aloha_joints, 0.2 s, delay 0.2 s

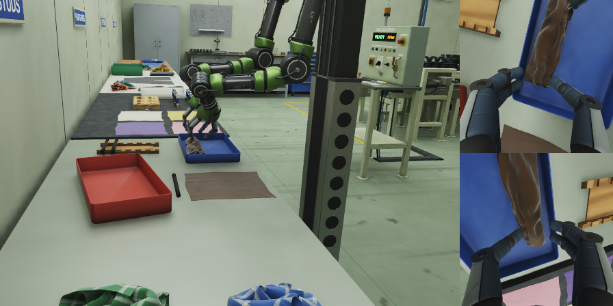R joints -17 8 78 13 -110 22, 474 -82 913, 23 4 -97, 97 -8 23, 42, tips 0 -30 145, 12 29 146, -12 29 146. L joints -10 4 81 28 -105 13, 469 58 917, 27 -36 -89, -96 -19 -21, 42, tips 0 30 145, 12 -29 147, -12 -29 147. Torso joints 832. Base. Camera 664 1617 1316, -20 -94 -29, -98 19 4
[-0.175, 0.067, 1.410, 0.497, -1.826, 0.220, 0.33, 0.000, 0.030, 0.145, 0.012, -0.029, 0.147, -0.012, -0.029, 0.147, -0.297, 0.138, 1.367, 0.224, -1.922, 0.392, 0.33, 0.000, -0.030, 0.145, 0.012, 0.029, 0.146, -0.012, 0.029, 0.146, 0.832, 0.000, 0.000, 0.000]

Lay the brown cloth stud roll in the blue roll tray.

[-0.191, -0.070, 1.660, 0.472, -1.795, 0.505, 0.34, 0.000, 0.030, 0.146, 0.012, -0.029, 0.147, -0.012, -0.029, 0.146, -0.244, 0.116, 1.431, 0.323, -1.932, 0.614, 0.34, 0.000, -0.030, 0.146, 0.012, 0.029, 0.146, -0.012, 0.029, 0.146, 0.832, 0.000, 0.000, 0.000]
